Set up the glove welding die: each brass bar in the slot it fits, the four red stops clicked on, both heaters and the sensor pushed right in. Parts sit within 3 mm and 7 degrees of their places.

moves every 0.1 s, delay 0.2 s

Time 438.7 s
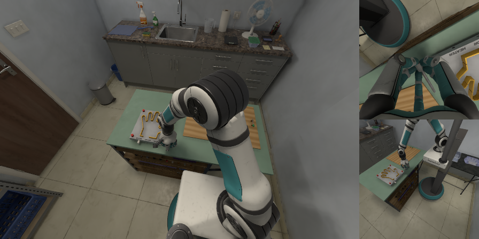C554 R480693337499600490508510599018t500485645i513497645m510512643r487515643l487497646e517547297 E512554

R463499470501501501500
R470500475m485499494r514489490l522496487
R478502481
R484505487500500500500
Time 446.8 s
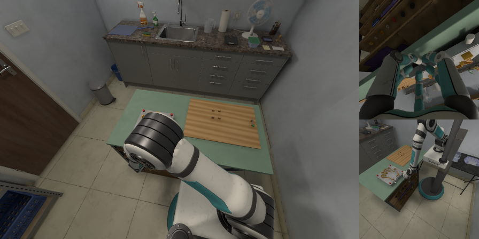C554 R457706337511578561512438577032t500476646i522493646m514519646r486520646l477492647e487563283 E512554

R504499514
R504499514
R503500512
R503500510
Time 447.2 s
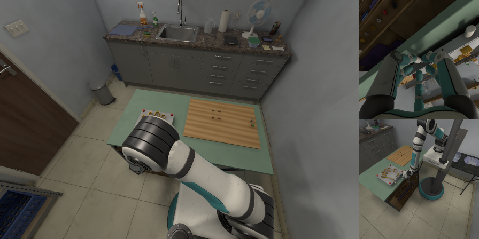C554 R458706341512573567514432572031t500476646i522493646m514520646r486519646l477492647e486565284 E512554

R503499508
R502499505
R502499504
hold
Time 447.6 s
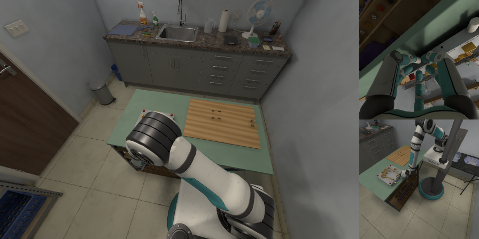C554 R459706346512573567513432572031t500476646i522493646m514520646r486519646l477492647e487566286 E512554

R501499501
hold
hold
hold
hold
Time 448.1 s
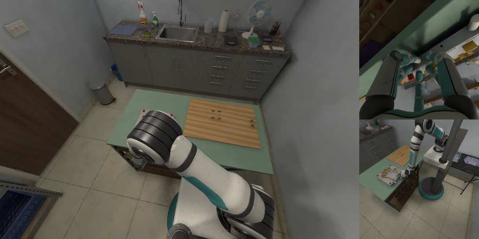C554 R459706347512573567513432572032t500476646i522493646m514520646r486519646l477492647e487566287 E512554

hold
R502500501
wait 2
R500498498
R500497496t500498500i503499500m502501500r499502500l498500500
R501494497t500497500
